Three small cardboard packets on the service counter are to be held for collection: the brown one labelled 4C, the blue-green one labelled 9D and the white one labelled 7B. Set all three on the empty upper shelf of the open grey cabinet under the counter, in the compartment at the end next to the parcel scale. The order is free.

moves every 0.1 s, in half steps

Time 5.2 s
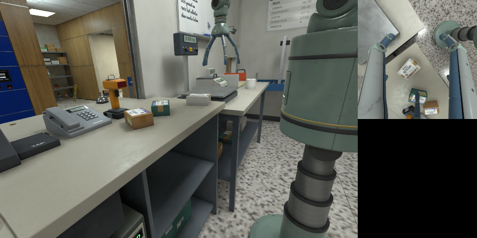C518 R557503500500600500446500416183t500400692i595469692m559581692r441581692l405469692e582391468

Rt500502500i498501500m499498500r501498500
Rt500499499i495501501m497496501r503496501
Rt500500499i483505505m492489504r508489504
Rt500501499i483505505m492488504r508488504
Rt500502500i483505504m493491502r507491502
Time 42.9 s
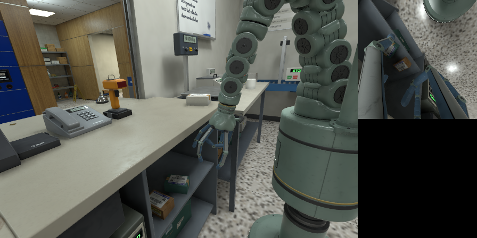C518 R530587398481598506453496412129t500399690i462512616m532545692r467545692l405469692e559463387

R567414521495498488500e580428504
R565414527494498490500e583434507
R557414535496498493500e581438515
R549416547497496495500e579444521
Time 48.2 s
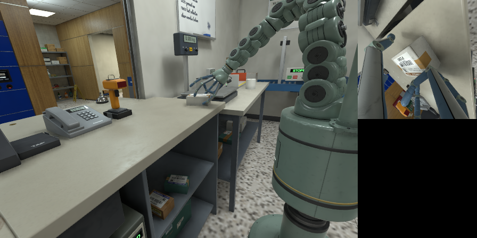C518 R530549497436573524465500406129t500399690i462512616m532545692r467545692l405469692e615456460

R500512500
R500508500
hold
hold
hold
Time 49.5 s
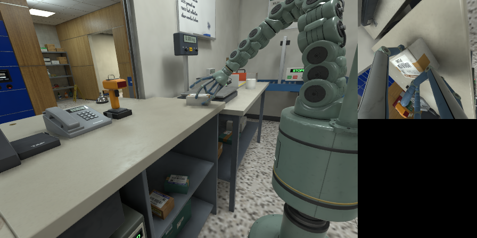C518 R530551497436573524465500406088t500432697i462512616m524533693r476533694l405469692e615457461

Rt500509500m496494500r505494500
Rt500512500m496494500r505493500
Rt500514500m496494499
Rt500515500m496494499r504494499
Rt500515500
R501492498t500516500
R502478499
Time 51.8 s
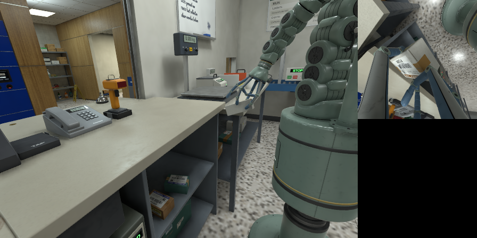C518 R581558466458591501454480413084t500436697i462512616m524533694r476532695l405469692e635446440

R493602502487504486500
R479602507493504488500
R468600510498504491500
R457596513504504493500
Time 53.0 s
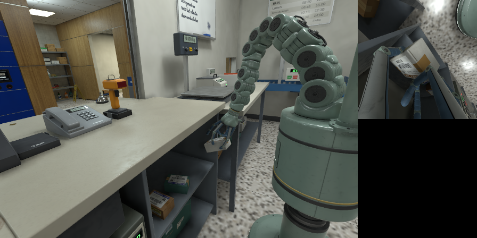C518 R551616476467593515445494417085t500436697i462512616m524533694r476532695l405469692e590493473

R422570519522502510500
R423570522521502514500e471608498
R423570524520500516500e485608494
R427572521518500518500
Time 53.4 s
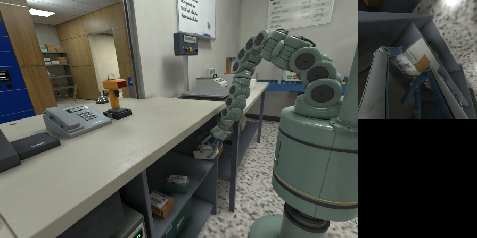C518 R534632481460588528445501417085t500436697i462512616m524533694r476532695l405469692e580514471

R431576524517498519500
R439580524517498521500e432600462
R447578518513498520500
R452572509507498519500
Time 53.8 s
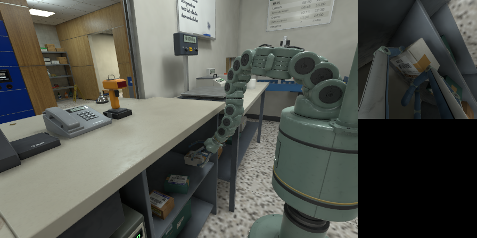C518 R521649486449578535446502416085t500436697i462512616m524533694r476532695l405469692e567535464

R467560507506498514500
R480550505504500509500
R489536503503500505500
R496526499501500502500
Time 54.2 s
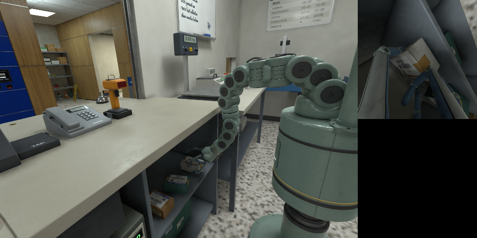C518 R516660487443574536447500415085t500436697i462512616m524533694r476532695l405469692e560549459

R496512501
R498504501
hold
R498502501
hold
Rt500488498m506508501r494508501
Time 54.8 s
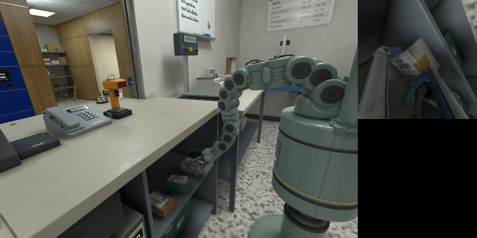C518 R515661487442573536447500415085t500435697i462512616m524533694r476532695l405469692e559551458

Rm506509501r494509501
Rt500488498m506509501r493509501
Rt500488498m503504499r497504499
R500500500t500488497m502503498r498503498
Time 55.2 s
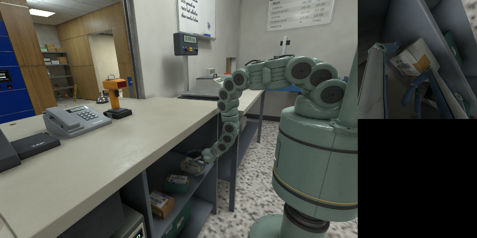C518 R515662487443573536447500415110t500420694i462512616m531542695r470542695l405469692e559552458

Rt500489497m502503498r498503498
Rt500493499m502503498r498503498
Rr498502498
Rt500497500
Rt500496499m500500499r500500499
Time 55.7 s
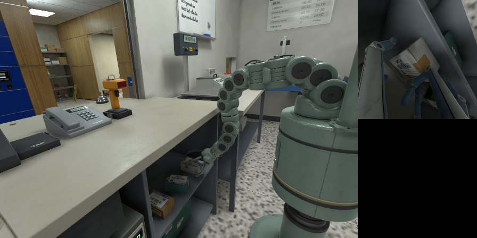C518 R515662487443573536447500415124t500407692i462512616m533545692r467545692l405469692e559552458

Rt500495499
hold
Rt500497499
Rt500497499
R504494499
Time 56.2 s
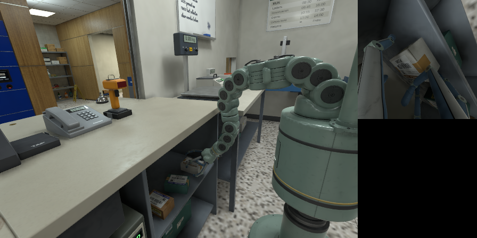C518 R515662487443573537447500415128t500401690i462512616m533545691r468545691l405469692e559552458

R512484493t500498500
R523472486
R533462478497500497500
R548456470493500494500
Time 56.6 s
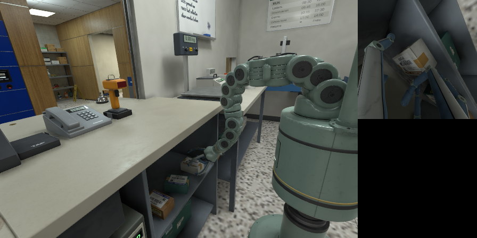C518 R520656485443574536446501416129t500399690i462512616m533545691r468545691l405469692e564546461

R561452461492500491500
R567450455491498489500
R570452451489498488500
R566458457489498488500
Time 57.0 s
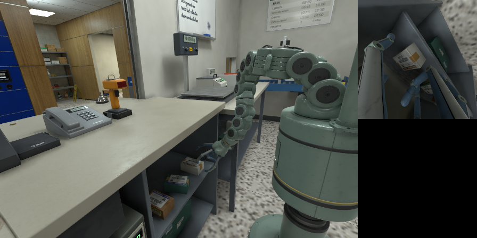C518 R534646475450580532446500416129t500399690i462512616m533545691r468545691l405469692e585535468

R558466463488498490500
R551476469490496491500
R543482473492498491500
R530488482493498494500
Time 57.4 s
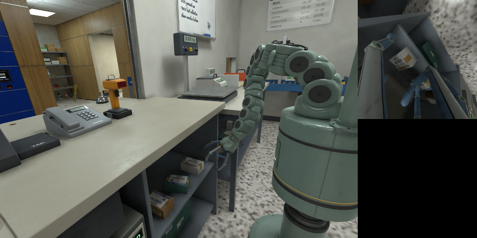C518 R545641468455585527447499415129t500399690i462512616m533545691r468545691l405469692e596530472

R520492487495500496500
R514496494497500497500
hold
hold
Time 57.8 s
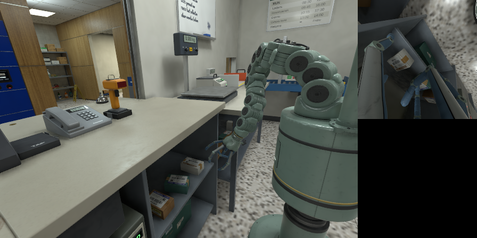C518 R548639466457587525447498415129t500399690i462512616m533545691r468545691l405469692e597529473

hold
hold
hold
hold
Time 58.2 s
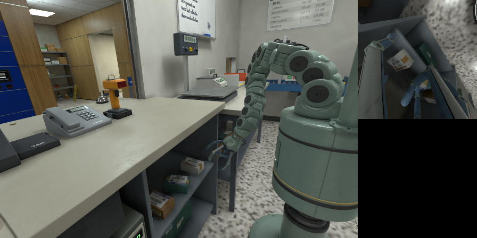C518 R548639466457587525447498415129t500399690i462512616m533545691r468545691l405469692e597529473

hold
hold
hold
hold
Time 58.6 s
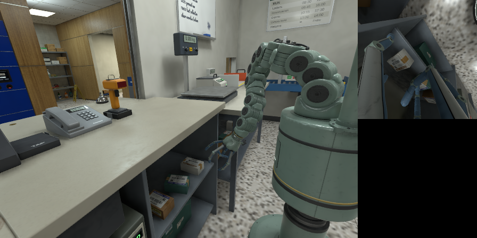C518 R548639466457587525447498415129t500399690i462512616m533545691r468545691l405469692e597529473

done
